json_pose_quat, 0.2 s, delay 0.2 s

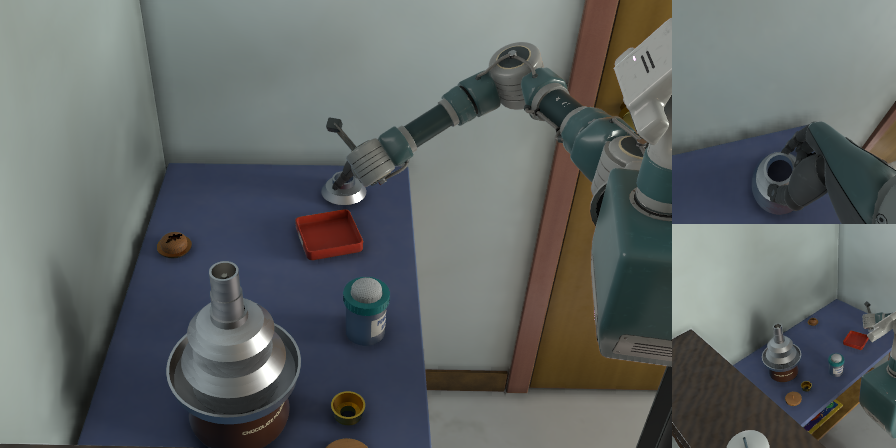R 563 -462 44, 53 -25 -81, -41 -91 1, 29, tips 15 15 125, 15 74 126, 7 44 66, -10 40 59, -21 40 53. Base. Camera 322 929 1051, 14 -77 -63, -98 -19 0
{"arm": {"position": [0.563, -0.462, 0.044], "rotation": [0.068, 0.930, -0.200, 0.302], "gripper": 0.029, "thumb": [0.015, 0.015, 0.125], "index": [0.015, 0.074, 0.126], "middle": [0.007, 0.044, 0.066], "ring": [-0.010, 0.040, 0.059], "little": [-0.021, 0.040, 0.053]}, "base": [0.000, 0.000, 0.000]}

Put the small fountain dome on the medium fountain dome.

{"arm": {"position": [0.569, -0.406, 0.102], "rotation": [0.061, 0.935, -0.169, 0.305], "gripper": 0.014, "thumb": [0.015, 0.028, 0.123], "index": [0.016, 0.061, 0.123], "middle": [0.007, 0.045, 0.063], "ring": [-0.011, 0.042, 0.057], "little": [-0.021, 0.041, 0.052]}}
